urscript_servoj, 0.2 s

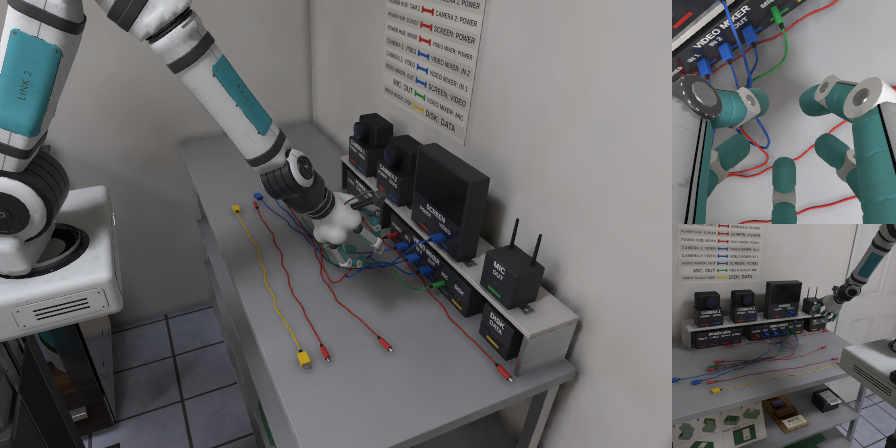R joints 13 20 128 -64 -14 -129, 612 -66 207, 63 8 -77, -77 -5 -63, 45, tips 0 -29 147, 29 -9 147, 18 25 147, -18 25 147, -32 -10 146. Torso joints 790. Base. Camera 245 -773 755, 34 78 -53, 92 -40 0
servoj([0.2202, 0.3487, 2.2420, -1.1256, -0.2459, -2.2549])
rq_move(182)
set_thumb([0.000, -0.029, 0.147])
set_index([0.029, -0.009, 0.147])
set_middle([0.018, 0.025, 0.147])
set_ring([-0.018, 0.025, 0.147])
set_little([-0.032, -0.010, 0.146])
set_torso([0.790])
set_base([0.000, 0.000, 0.0000])

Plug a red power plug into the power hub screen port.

servoj([0.1157, 0.3701, 2.2175, -1.1753, -0.1988, -2.1519])
rq_move(197)
set_thumb([0.000, -0.024, 0.147])
set_index([0.023, -0.007, 0.147])
set_middle([0.015, 0.021, 0.147])
set_ring([-0.015, 0.021, 0.147])
set_little([-0.028, -0.009, 0.147])
set_base([0.000, 0.000, 0.0002])
